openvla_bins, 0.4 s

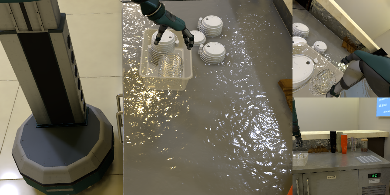R 94 -193 1144, 1 65 76, 99 9 -9, 96, tips 15 -11 123, 21 101 126, 4 106 125. Camera 925, 0 -65 -76

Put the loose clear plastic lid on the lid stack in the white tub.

128 124 123 128 128 128 255 128 128 128 128 128 128 128 128 128
